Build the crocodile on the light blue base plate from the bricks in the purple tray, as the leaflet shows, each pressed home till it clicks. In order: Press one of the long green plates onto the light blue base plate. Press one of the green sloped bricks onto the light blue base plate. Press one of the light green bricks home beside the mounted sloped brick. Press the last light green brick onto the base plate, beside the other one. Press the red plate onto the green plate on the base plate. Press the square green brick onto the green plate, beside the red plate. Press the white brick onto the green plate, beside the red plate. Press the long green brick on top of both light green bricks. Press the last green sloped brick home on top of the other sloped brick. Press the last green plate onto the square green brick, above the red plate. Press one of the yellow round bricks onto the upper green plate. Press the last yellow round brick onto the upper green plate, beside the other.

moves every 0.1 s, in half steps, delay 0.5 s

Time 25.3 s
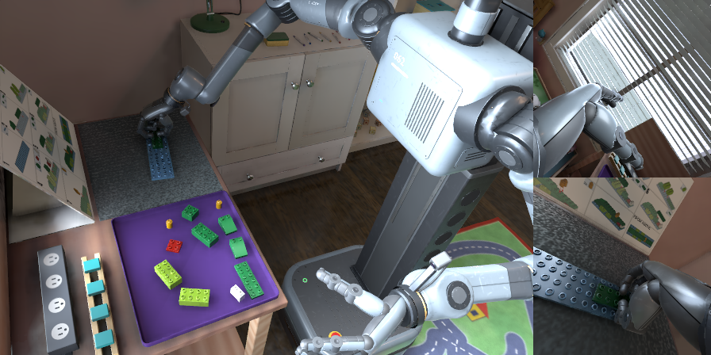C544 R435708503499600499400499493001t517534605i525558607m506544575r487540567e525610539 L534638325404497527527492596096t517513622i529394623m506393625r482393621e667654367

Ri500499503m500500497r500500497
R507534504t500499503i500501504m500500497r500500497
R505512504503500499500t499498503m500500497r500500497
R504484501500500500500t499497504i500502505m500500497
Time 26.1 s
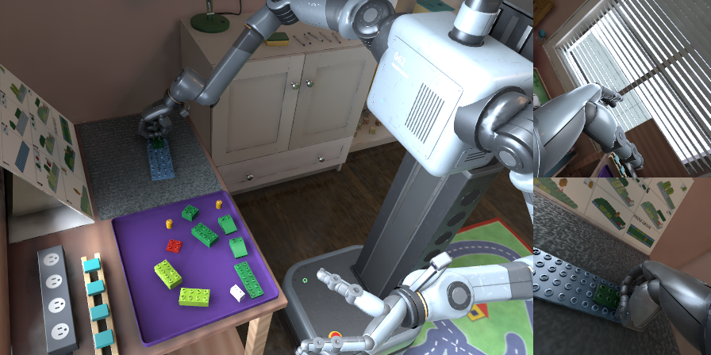C544 R435709502498600499400498493000t518541602i525553603m506544569r487540560e525611539 L534638325404497527527492596096t517513622i529394623m506393625r482393621e667654367

Rm500500503r500500503
Rm500500501
hold
L503500499
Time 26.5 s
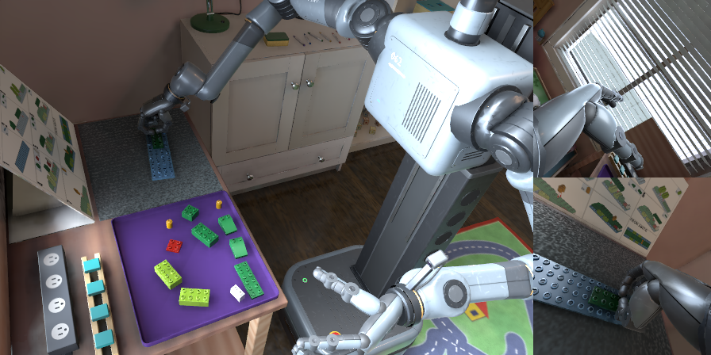C544 R435704503498600499400498493000t517537606i525556608m506544567r487541559e527607542 L533638325404497527527492596096t517513622i529394623m506393625r482393621e667654366

Ri500501500
Rt499496505i500506507
Rt499483513i502521515
Rt499470516i503537515
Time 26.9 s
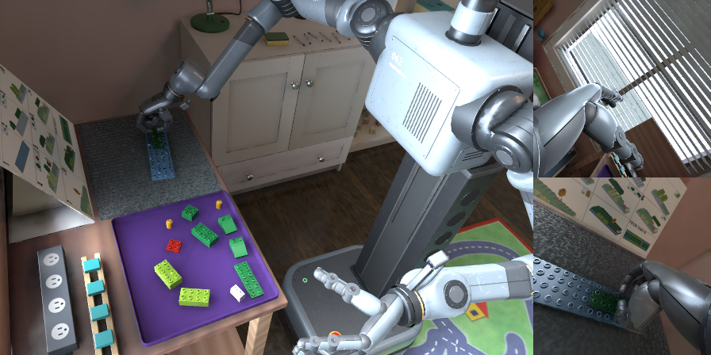C544 R435703503498600499400498493001t517533608i525559609m506543575r487540566e527606542 L533638325404497527527492596096t517513622i529394623m506393625r482393621e667654366

Rt500462509i503538506 L500500500
Rt501473503i502523500
Rt501484498i501511498
Rt500492498
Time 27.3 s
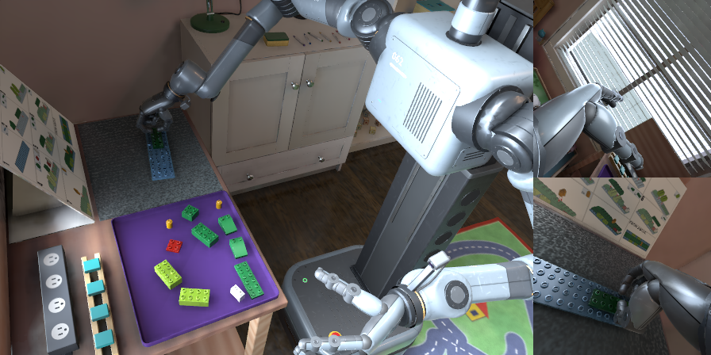C544 R435703502498600499400498493003t517532609i525560611m506544575r487540567e527606541 L533638325404497527527492596096t517513622i529394623m506393625r482393621e667654366

hold
R500498500t500505501i500498501
R504490493496498499500t500513502i499493501
R511478485494496498500t500517502i499488501
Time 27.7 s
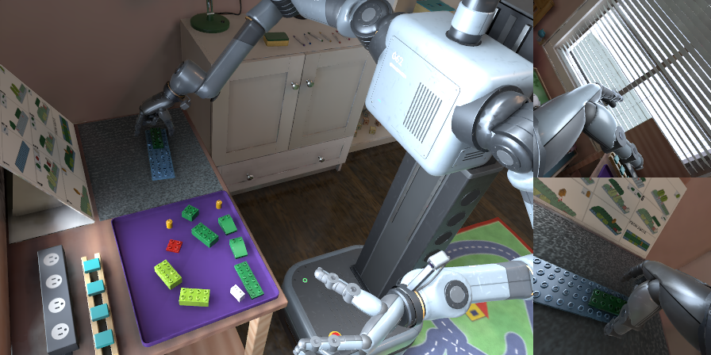C544 R435703502498600499400498493061t516495624i529602625m506544575r487540567e527606541 L533638325404497527527492596096t517513622i529394623m506393625r482393621e667654366

R526470466490496497500t500513500i499488500
R539468445489496496500t500510500i499490500
R550470430489494496500t500510500i499490500
R557474422489492496500t500508500i499489500 L500500500
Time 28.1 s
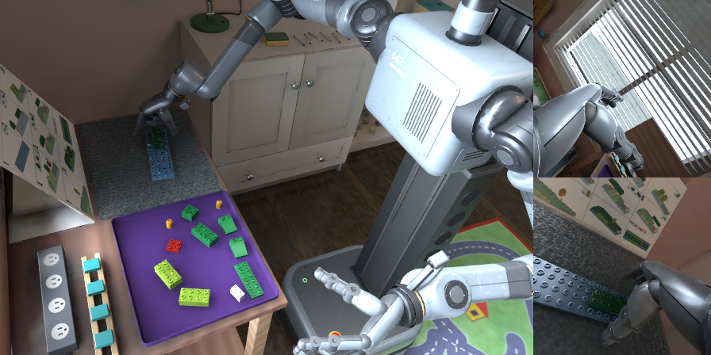C544 R435703502498600499400498493068t517489622i529603624m506544575r487540567e527606542 L533638325404497527527492596096t517513622i529394623m506393625r482393621e667654366

R558482420487494494500i499490500
R558486420487494494500i500494500
R558488418487494494500i500495500
R558490418489494494500t500501500i500496500e495502496
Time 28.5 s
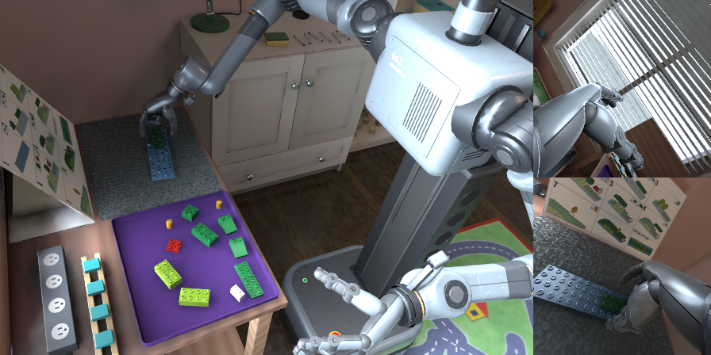C544 R441698495500600492400500490044t517506624i527589625m506544575r487540567e529602544 L533638325404497527527492596096t517513622i529394623m506393625r482393621e667654366

R561492417489494494500t500503500e492508493
R559494416487492494500t500504500e492512493
R558498418487492494500t500502499i500497499
R558500418489494494500t500502500i500500499
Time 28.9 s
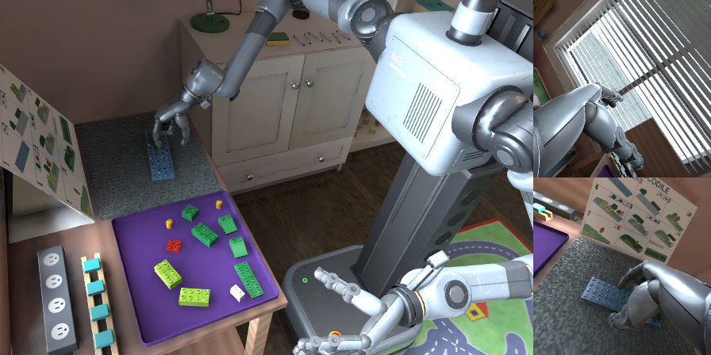C544 R454693478505599484401502485030t517514624i526577625m506544575r487540567e531600546 L533638325404497527527492596096t517513622i529394623m506393625r482393621e667654366

R558502418489494494500
R559506416487494494500t500501500i500502500
R558508418487494494500e483540475
R558512420489494494500e482542471
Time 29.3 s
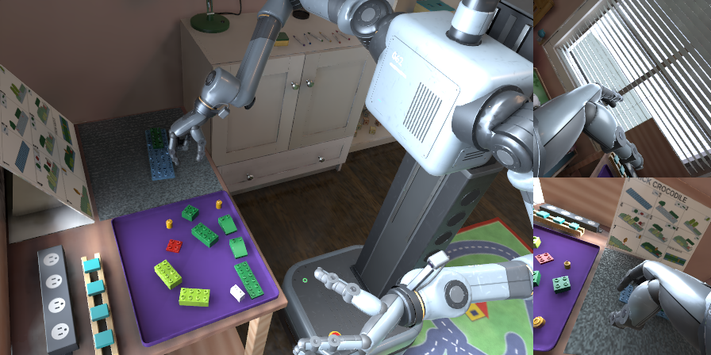C544 R469691457510596475402505479025t517517624i526574625m506544575r487540567e529603544 L533638325404497527527492596096t517513622i529394623m506393625r482393621e667655366

R552520425489494494500
R547526435489494494500
R531530457491496495500
R513530481495496496500
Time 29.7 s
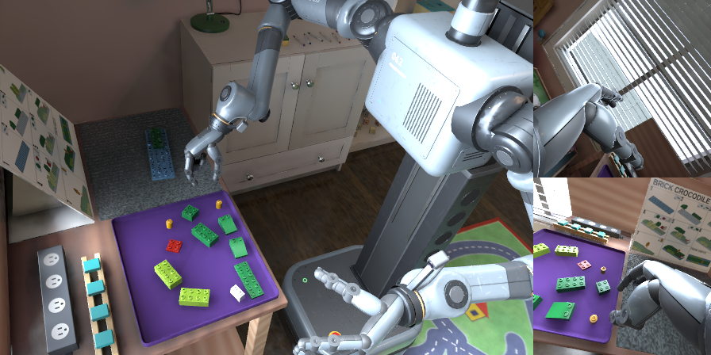C544 R483692439516593467404508475024t517518624i526574625m506544575r487540567e526611540 L533638325404497527527492596096t517513622i529394623m506393625r482393621e667654366

R504522495
R500510500
R500504500
hold
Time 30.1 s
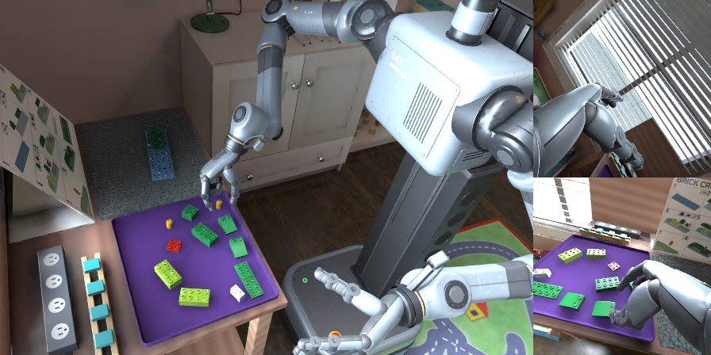C544 R493696425521590462405510470024t517519623i526574625m506544575r487540567e524620534 L533638325404497527527492596096t517513622i529394623m506393625r482393621e667654367

hold
R499508502498500499500
R499516502
R499522502
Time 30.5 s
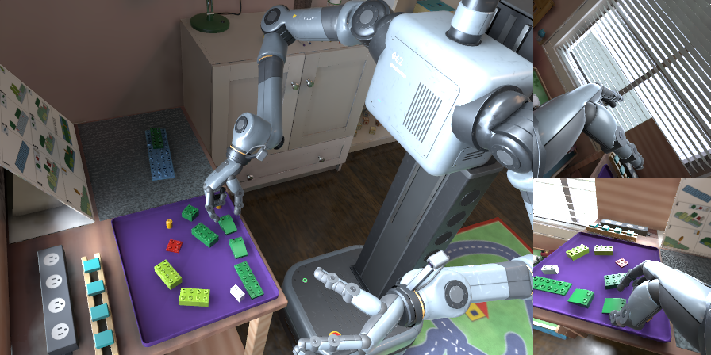C544 R495700422523589460406511468024t517519623i526574625m506544575r487540567e524624533 L533638325404497527527492596096t517513622i529394623m506393625r482393621e667654366

R499522502
R500518500
R500512500
R500506500
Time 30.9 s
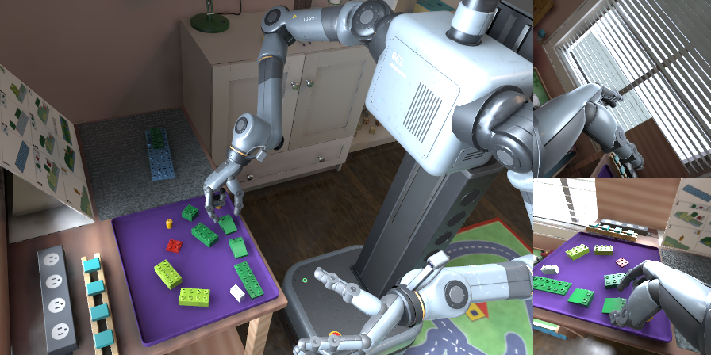C544 R495701422523588460406511468024t517519623i526574625m506544575r487540567e525625533 L533638325404497527527492596096t517513622i529394623m506393625r482393621e667654366

hold
hold
Rt500503500i500498500
Rt499508500i499493500
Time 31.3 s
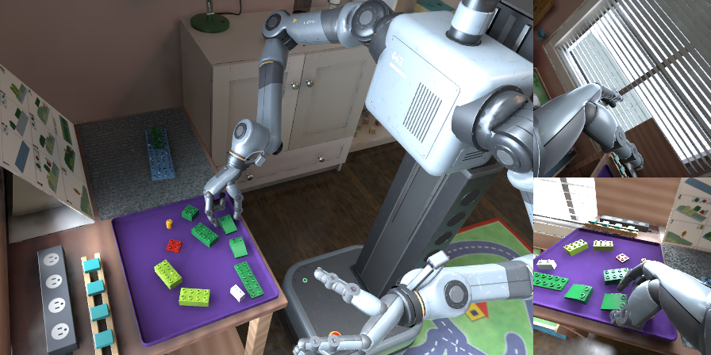C544 R495706422524588459406511468024t517519623i526574625m506544575r487540567e526628532 L533638325404497527527492596096t517513622i529394623m506393625r482393621e667654366

Rt500511500i499489500
Rt500503500i500497500
Rt501511497i499489497m500500498r500500498
Rt502523493i498479492m500500497r500500497
Rt503529490i498473489
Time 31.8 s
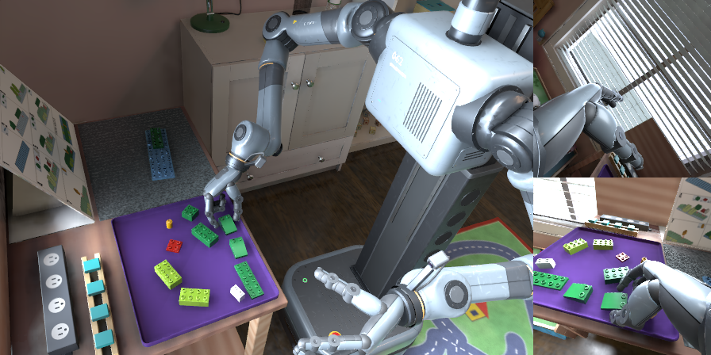C544 R495706422524588459406511468022t517520623i526573625m506544575r487540567e526628532 L533638325404497527527492596096t517513622i529394623m506393625r482393621e667654366

Rm500500497r500500497
Rt506529490i498471488m500500497r500500497
Rm500500497
Rm500500497r500500497
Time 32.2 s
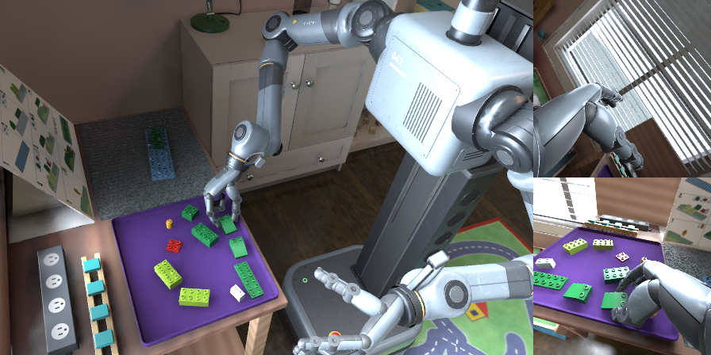C544 R495706422524588459406511468013t516526623i525568625m506544573r487540565e526628532 L533638325404497527527492596096t517513622i529394623m506393625r482393621e667654367

R500498500m500500497
R500482500e493484502
R497464503t508529489m500500497r500501498e491470508
R478456522500504500500e496458520
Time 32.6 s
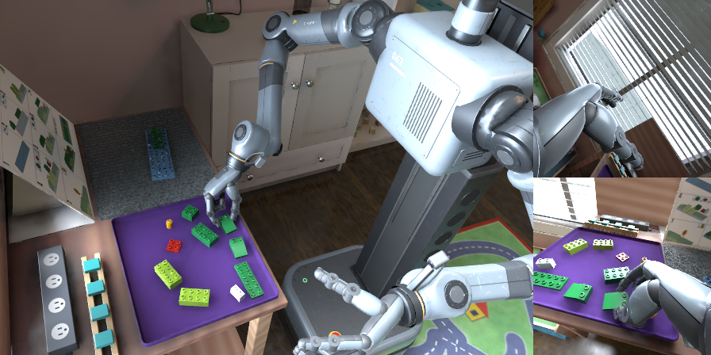C544 R495706422524588459406511468012t514527623i525567624m506544570r487540562e526628532 L533638325404497527527492596096t517513622i529394623m506393625r482393621e667654367

R456456544500508500500e501448528
R438466562501510498500m500501498r500501499
R426478572501510498500
R423488576501510498500
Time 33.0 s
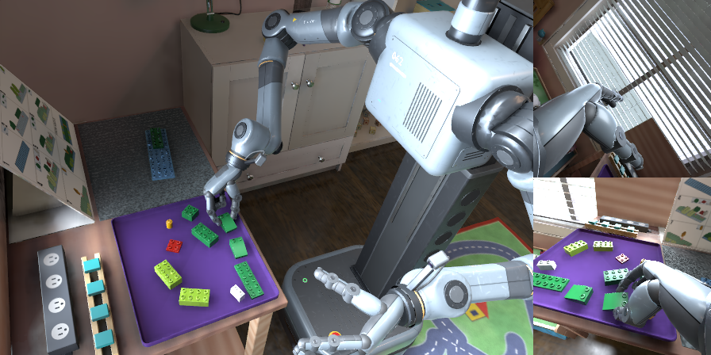C544 R495703422523588459406510468012t513527623i525566624m506544567r487540559e525627532 L533638325404497527527492596096t517513622i529394623m506393625r482393621e667654367

R423492576501510498500t509529490r500501499
R422498577500510500500
R421502579500510500500
R422506577500510500500e492472498
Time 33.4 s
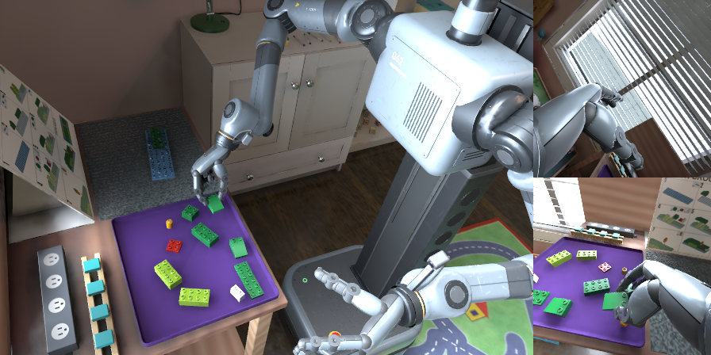C544 R484695433521588458404511474012t514527623i525567624m506544564r487542558e525616537 L533638325404497527527492596096t517513622i529394623m506393625r482393621e667654367

R423510576502510501500
R426516571503512499500
R438524560501510498500
R462530538500508500500
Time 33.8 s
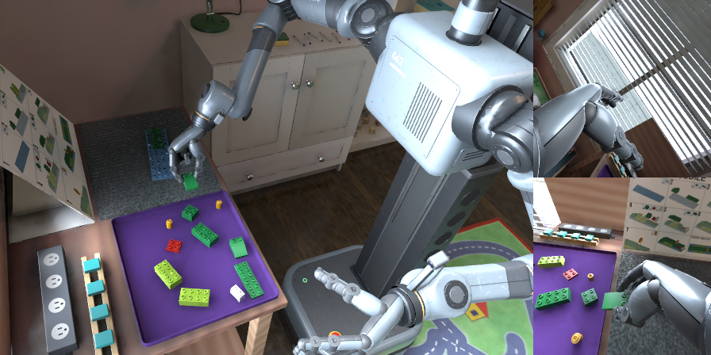C544 R467694449519588457403512481013t515527623i525567624m506545563r486543557e527608541 L533638325404497527527492596096t517513622i529394623m506393625r482393621e667654367

R484530518
R496520507
R498508499
hold
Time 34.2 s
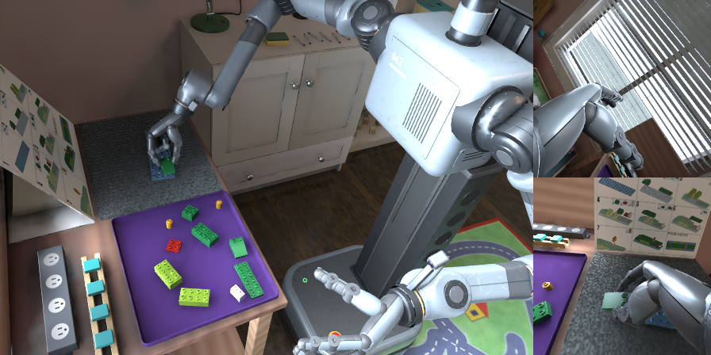C544 R450697465516588456401513489013t516526623i525567624m506545563r486543557e524604539 L533638325404497527527492596096t517513622i529394623m506393625r482393621e667654366

hold
hold
R505506497502506501500
R508510496501510503500
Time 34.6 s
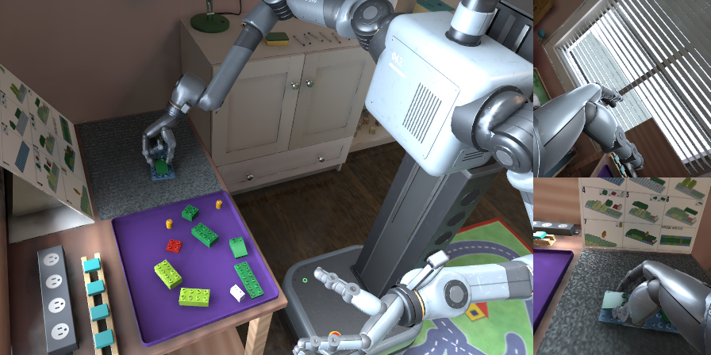C544 R446702469515588455401513491013t516526623i525567624m506545563r486543557e523606537 L533638325404497527527492596096t517513622i529394623m506393625r482393621e667654366

R505508497
R500506500499502502500
R498506499
R501508498
R503508499
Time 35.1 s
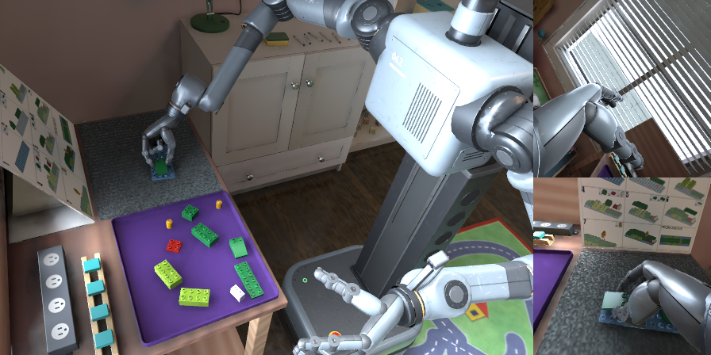C544 R446703468514588456401513493013t516526623i525567624m506545563r486543557e523608538 L533638325404497527527492596096t517513622i529394623m506393625r482393621e667654366

hold
hold
R502504501
R502500501
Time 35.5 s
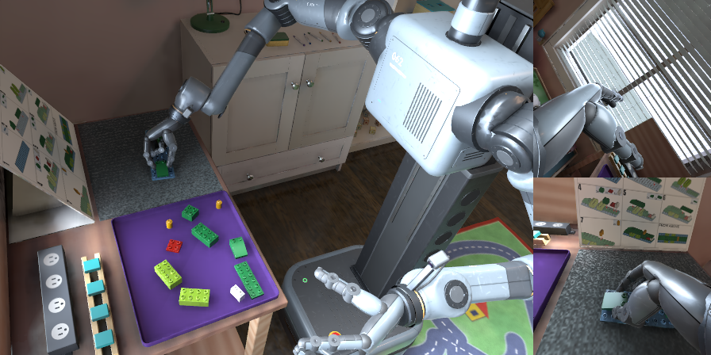C544 R446704468512589455401511496013t516526623i525567624m506545563r486543557e525612539 L533638325404497527527492596096t517513622i529394623m506393625r482393621e667654366

R502498501501500498500
R502500501499500497500
R502502501
R502506501
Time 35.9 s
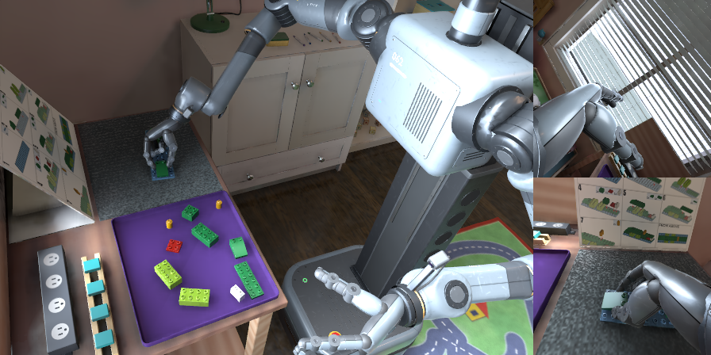C544 R446704468511589455401511496013t516527623i525567624m506545563r486543557e525612539 L533638325404497527527492596096t517513622i529394623m506393625r482393621e667654366

R502512501
R501520503
R503524503
R504526501
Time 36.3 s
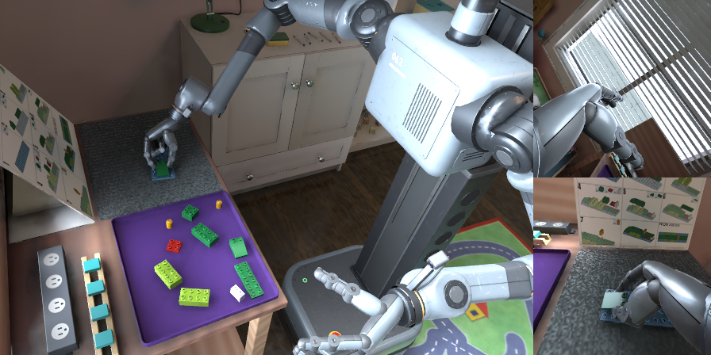C544 R447704468513588455401512496013t516526623i525567624m506545563r486543557e525611539 L533638325404497527527492596096t517513622i529394623m506393625r482393621e667654366

R505530504
R505532504t503530489
R505534504
hold
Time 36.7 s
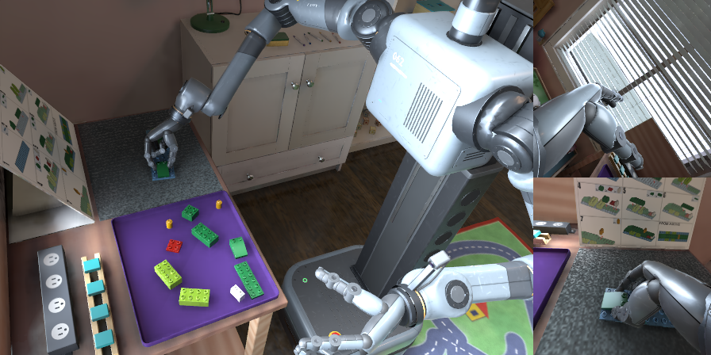C544 R447705468512588454401512496013t517526623i525567624m506545563r486543557e525612538 L534638325404497527527492596096t517513622i529394623m506393625r482393621e667654366

hold
R503516503501500498500t503523493i498479492
R502502501t501508498i499493498
R500502500t500499500i500501500
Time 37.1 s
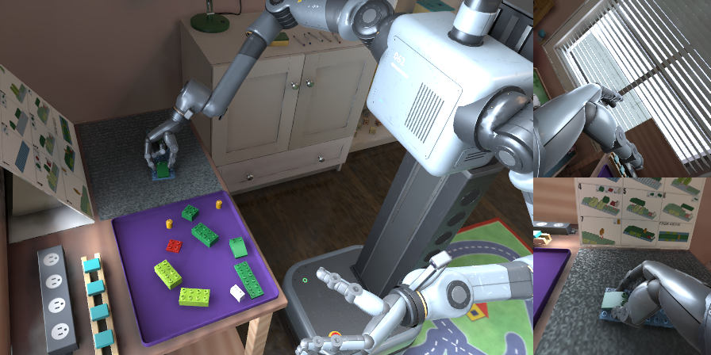C544 R447706468511588453401511496013t516526623i525567624m506545563r486543557e525613538 L534638325404497527527492596096t517513622i529394623m506393625r482393621e667654366

R500502500t501499500i500501500
Rt501499500i500502500
Rt500498500i500502500
Rt500494500i500505500m500500502r500499502
Rt501494500i501506500m500499506r500499505
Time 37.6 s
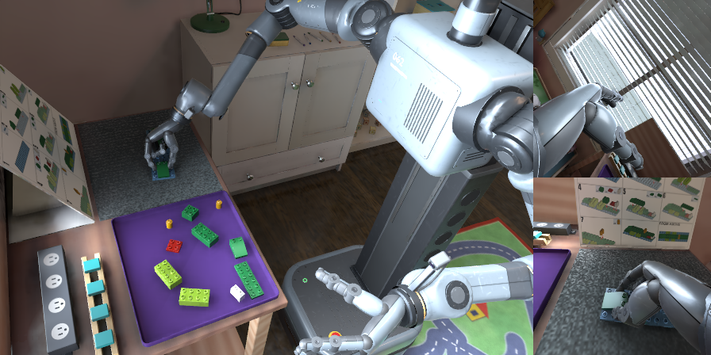C544 R447705468512588453401511496014t515526623i525567624m506545563r486543557e526613539 L534638325404497527527492596096t517513622i529394623m506393625r482393621e667655366

Rt501498500i500503500m500498507r500498506
R502486501t501495500i501506500m500499507r500498506
R503468497t501490501i501510501m500500506r500499505
R509462471499502502500t500485501i501515501
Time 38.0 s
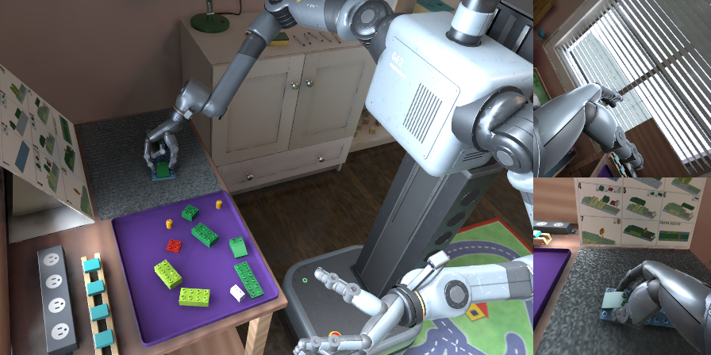C544 R447706468512588454401511496017t516523623i526570624m506545563r486543557e525613539 L533638325404497527527492596096t517513622i529394623m506393625r482393621e667654366

R521466437499504502500t500486500i501512500r500500502
R529474413497504501500e495518490
R530480402497504501500r500500501
R532484397497506501500i500501500
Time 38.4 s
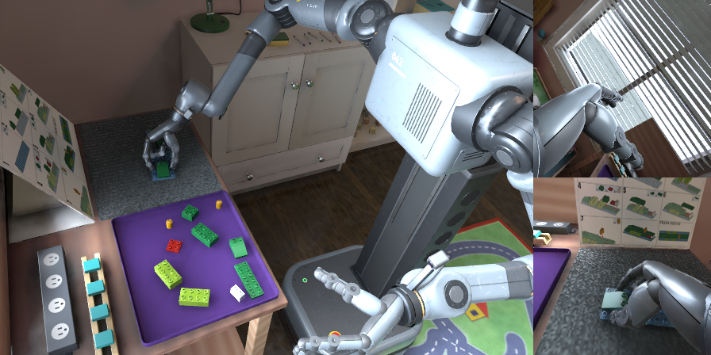C544 R447705468512588454401512496024t516518623i526575624m506543570r487540563e526612539 L533638325404497527527492596096t517513622i529394623m506393625r482393621e667654366

R536488398
R536490398497504501500e480540460
R534492395497506501500e478542451
R534496395e479544443
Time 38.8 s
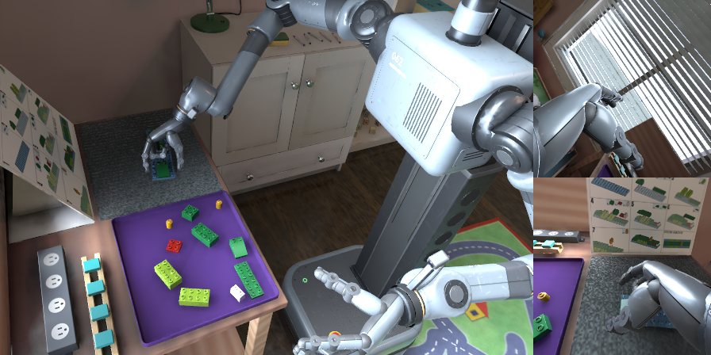C544 R451698457510588453401510498047t517503624i528590625m506544574r487540566e526612539 L533638325404497527527492596096t517513622i529394623m506393625r482393621e667654366

R532496397499504502500e479544436
R533500399497506501500e481542431
R534500397497506501500e485540425
R534502397497504501500e489538418
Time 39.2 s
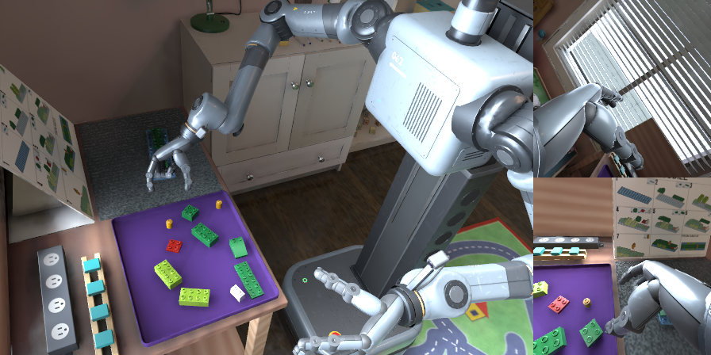C544 R459694434507587451400510502050t517501623i528591625m506544574r487540567e522621532 L533638325404497527527492596096t517513622i529394623m506393625r482393621e667654366

R534504397499504502500e492536415
R536506398499504502500e496532410
R534506397497506501500e501528406
R532512403497506501500e509524408
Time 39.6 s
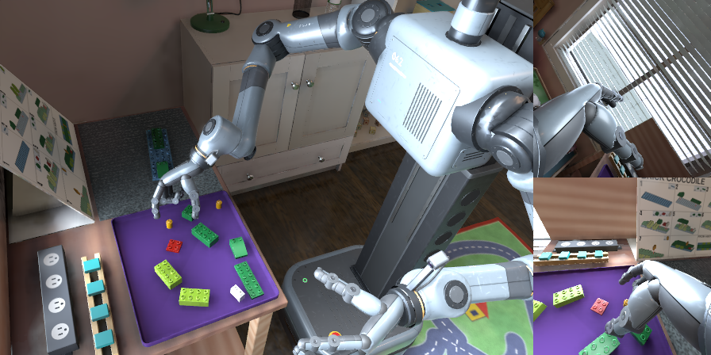C544 R468694409505586449401509506050t517501623i528591625m506544574r487540567e517633514 L533638325404497527527492596096t517513622i529394623m506393625r482393621e667654366

R529516411497504501500e514520412
R521520435499504502500e516514434
R512524464499504502500e513512460
R506520487e508508482
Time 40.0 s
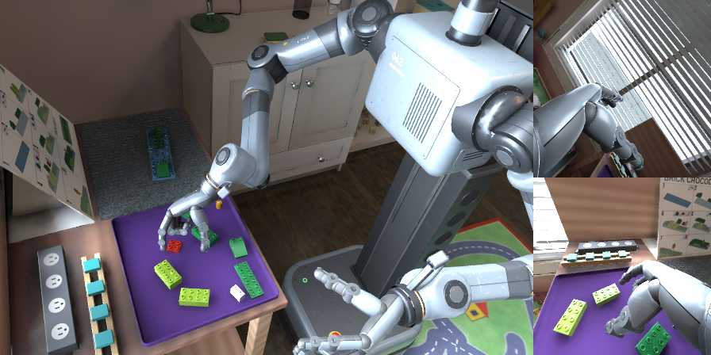C544 R474695389502586449401508509050t517501623i528591625m506544574r487540567e516638499 L533638325404497527527492596096t517513622i529394623m506393625r482393621e667654366

R501510498
hold
hold
R502508501
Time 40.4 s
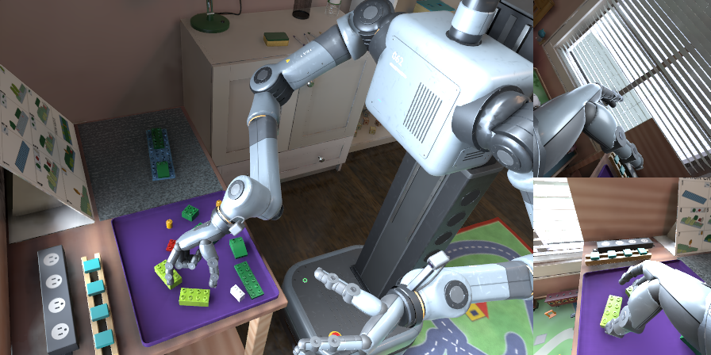C544 R481698370500585448401508513050t517501623i528591625m506544574r487540567e519642481 L533638325404497527527492596096t517513622i529394623m506393625r482393621e667654367

R503518503497498501500
R503522503
R501522503
R500518500
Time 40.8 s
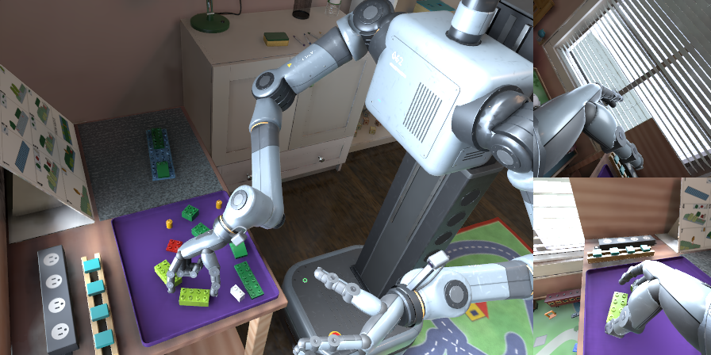C544 R481701368499585447401507514050t517501623i528591625m506544574r487540567e521643478 L533638325404497527527492596096t517513622i529394623m506393625r482393621e667654367

R500514500
hold
hold
hold
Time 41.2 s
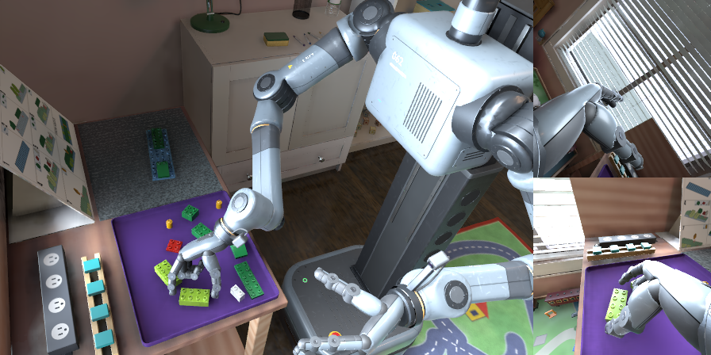C544 R482704369499584447401507513050t517501623i528591625m506544574r487540567e522645479 L533638325404497527527492596096t517513622i529394623m506393625r482393621e667654367

Rt500506500i499494500
Rt500512500i499488500
Rt500512500i499488500
Rr500500499
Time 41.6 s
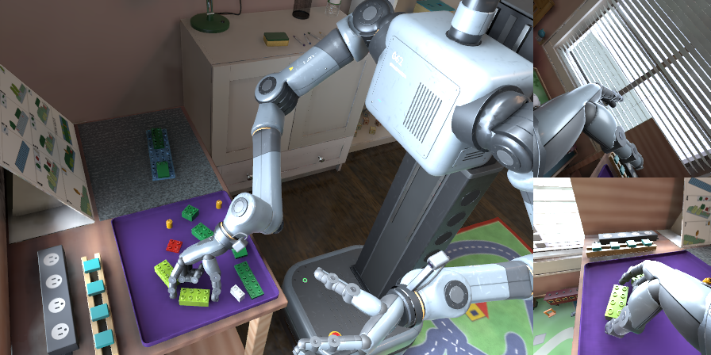C544 R482707369499584446401507513050t517501623i528591625m506544574r487540567e523646478 L533638325404497527527492596096t517513622i529394623m506393625r482393621e667654367

Rt502518499i499483498m500500497r500500497
Rt503530496i498472495
Rt503532495i498470494m500500497r500500497
Rt503533494i497468493m500500497r500500497
Rt504533494m500500497r500500497
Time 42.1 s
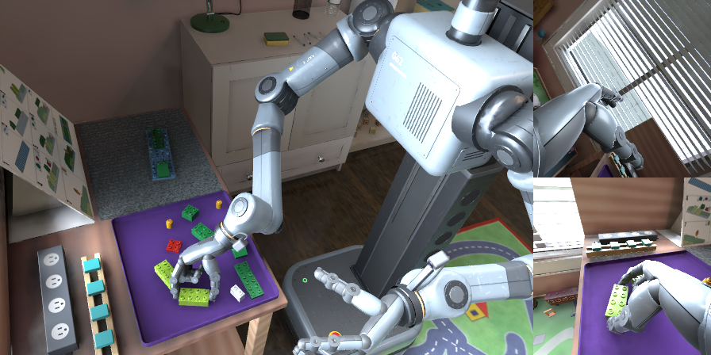C544 R482707369499584446401507513039t516508623i527584625m506544574r487540567e523646478 L533638325404497527527492596096t517513622i529394623m506393625r482393621e667654367

Rt505532494m500500497r500500497
R499502502m500500497r500500497
R499492502
R500474500m500500497r500501498
